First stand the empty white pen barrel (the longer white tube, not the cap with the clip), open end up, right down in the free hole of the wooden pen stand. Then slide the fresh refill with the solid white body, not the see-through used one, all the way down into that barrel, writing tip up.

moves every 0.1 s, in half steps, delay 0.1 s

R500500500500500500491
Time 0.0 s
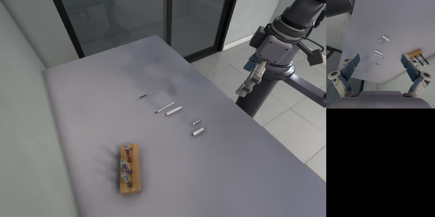C552 R555583338479598506456496410106

R498502500500508500500
R496504503500522498483
R490506504499538496500
R483512507501552494489
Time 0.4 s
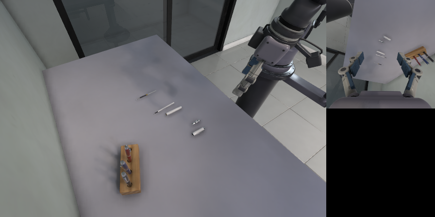C552 R554584339482598509442497418088

R473518509501560494500
R467522510501562494490
R460528513501562494500
R454532516503560495490
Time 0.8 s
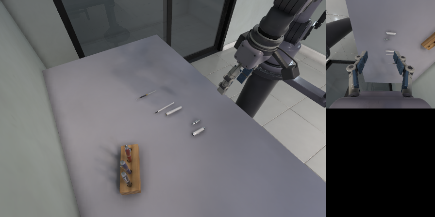C552 R547589341492599515412501453070

R450536517505560495500
R444538518506560497490
R439542521506560497500
R435546524506560497490
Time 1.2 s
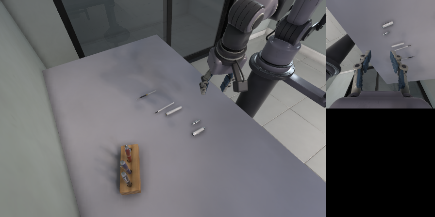C552 R537596345502598520400504491052

R433548522508560497500
R431550522510560496490
R431552522510560498500
R429554525510560498490
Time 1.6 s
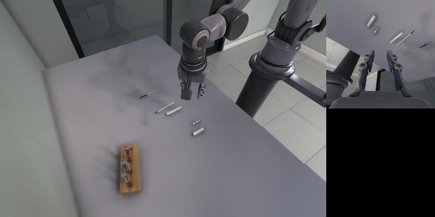C552 R521609351516596521409506542034

R431554522511558496500
R433554522513558496500
R446548518512552498500
R460540513510544498500
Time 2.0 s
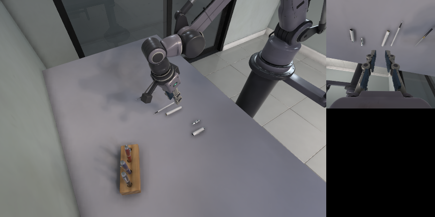C552 R508619355527594521432503573025

R475530508508530499500
R487520504504518499500
R494508501502508500500
R498502500
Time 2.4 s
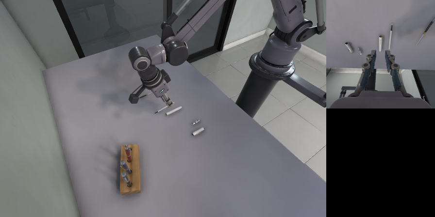C552 R504625357533593519449500586025

R500500500
hold
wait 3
R502516502
R506536501
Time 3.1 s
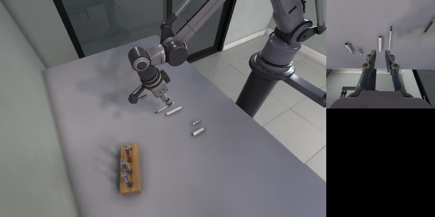C552 R504625357532593519448500586025

R509554503
R509562503
R505554503
R502538502
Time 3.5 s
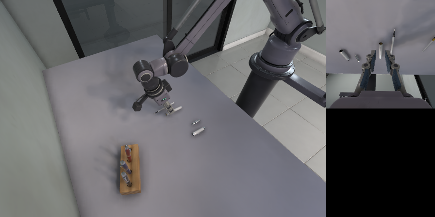C552 R505637357532593519448500586025

R500524500
R500516498
R500508500
hold
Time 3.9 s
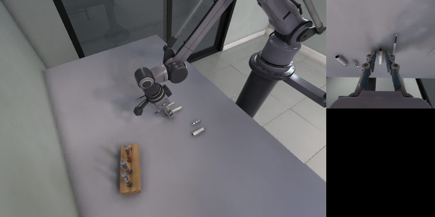C552 R506642357532593519448500586025

R500502500500500500490
R500502500500500500475
hold
hold
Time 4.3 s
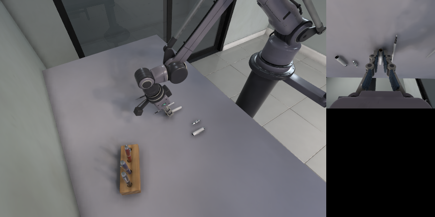C552 R506642357532593519448500586011

hold
R500500500
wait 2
R497474494492496499500
R492448487483490497500
R484438476471482495500
R476442468460476495500
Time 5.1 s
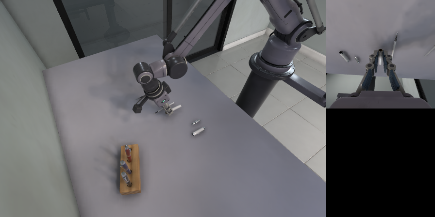C552 R504635355533594513444508582011

R471448462455474496500
R470458458455474498500
R468466455456474502500
R468470455454474504500
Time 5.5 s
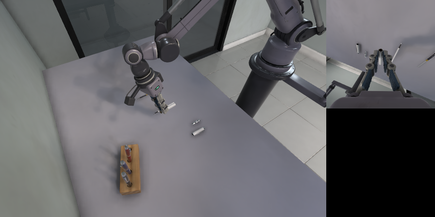C552 R499625348535593492431531566011

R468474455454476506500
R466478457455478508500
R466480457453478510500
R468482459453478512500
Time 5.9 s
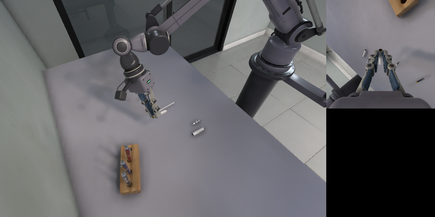C552 R491619338535588467420546538011

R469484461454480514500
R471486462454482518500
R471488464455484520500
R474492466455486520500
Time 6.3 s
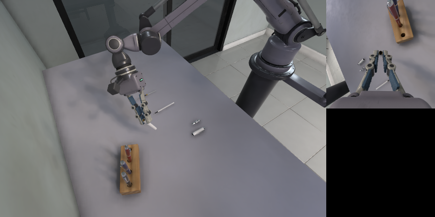C552 R485616329532576444411544508011

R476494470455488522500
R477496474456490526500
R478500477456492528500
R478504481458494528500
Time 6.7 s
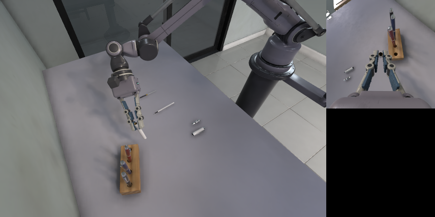C552 R478614322526557422404524485011

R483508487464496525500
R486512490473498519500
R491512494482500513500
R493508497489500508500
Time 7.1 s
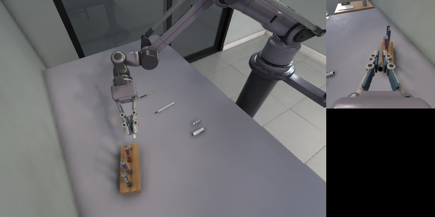C552 R475616319521541411402504479008

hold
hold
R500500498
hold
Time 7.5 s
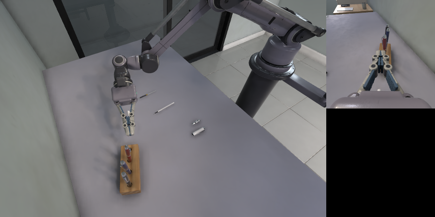C552 R474617319519537409402500479000

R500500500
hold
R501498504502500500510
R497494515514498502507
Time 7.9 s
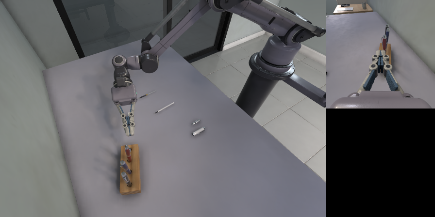C552 R474617319519538409402500479000

R495490527531494503506
R494492534545492502500
R494498534554490505505
R493502532558490508500
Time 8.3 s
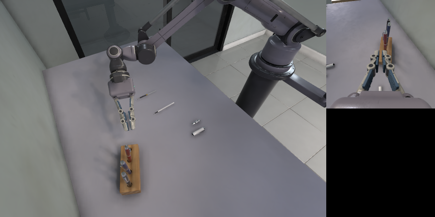C552 R473615324522555420403503476007

R493506530561492510503
R493510528559492512500
R492512526557492514504
R494514523560494516500
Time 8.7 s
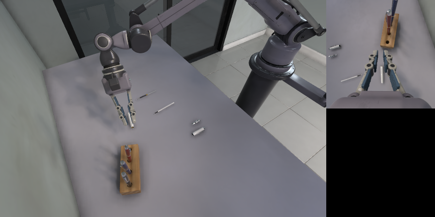C552 R471617332521588457405509472016

R494514521558494518504
R493512519556494521500
R493514516557494525503
R494516513555494527500
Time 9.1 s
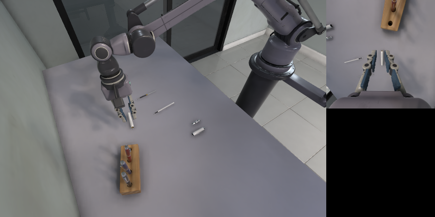C552 R470619336509600499405509471024

R496518511552494528500
R495520507545494525500
R496518503534496518500
R498514502520498513500
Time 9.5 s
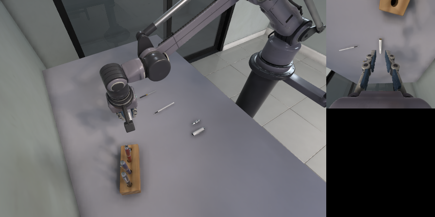C552 R469623339490594534405502469025

R500510500512498508500
hold
R500502500
hold
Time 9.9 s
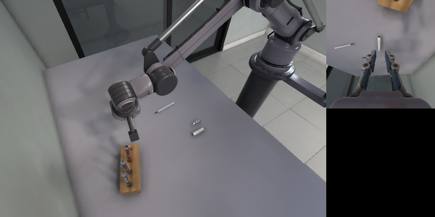C552 R469625339486590541405499468025

hold
hold
R499518506
R500538510502500500500
R500554514
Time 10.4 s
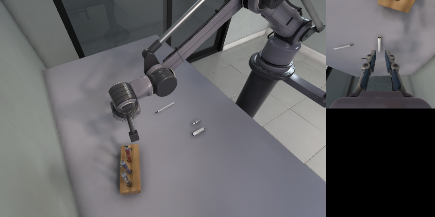C552 R469627340486590541405500468025

R499562516
R498554513
R499542504
R500528500
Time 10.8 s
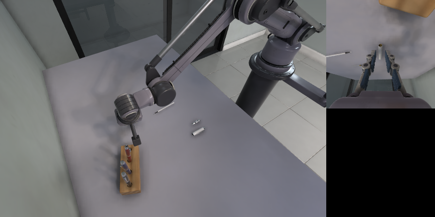C552 R469639343486590542405500468025

R500518500
hold
hold
R500504500500502498490
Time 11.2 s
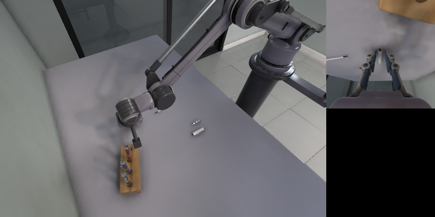C552 R469642343486590542405500468025

R500504500500502498490
R500504500500500500490
R502504502500500500483
hold
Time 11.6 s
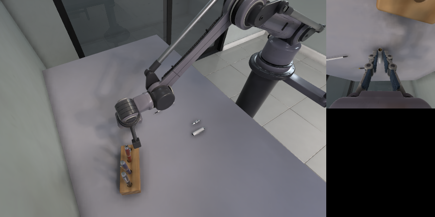C552 R469642343486590542405500468015

hold
hold
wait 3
R502476500491500495500
R504450497482502489500
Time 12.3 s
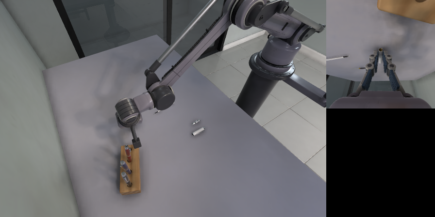C552 R469640343487591540405501468011

R505438493470504481500
R506440489461504476500
R507450484455504477500
R509460480453504478500
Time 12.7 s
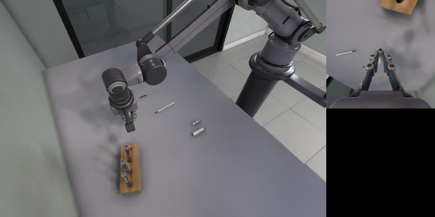C552 R470629341501598519405507470011

R510468478453504478500
R510472476452504480500
R510476474450506482500
R511476472451506484500
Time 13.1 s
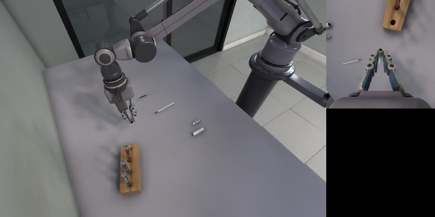C552 R472622335516597483405510470011

R511478470451504484500
R509480468451504486500
R508482466449506489500
R508484466450506491500
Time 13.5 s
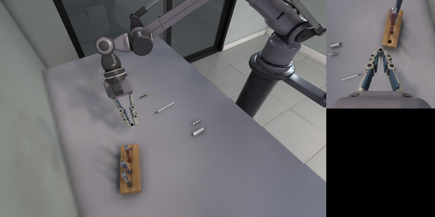C552 R474617328524580444405508470011

R504488467450506493500
R503492469450506493500
R500498476457506495500
R495504483467506498500
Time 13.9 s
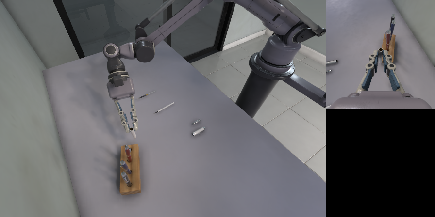C552 R475615321524554419404502473011

R494508487477504498500
R497506492487502498500
R500504498
R500502500
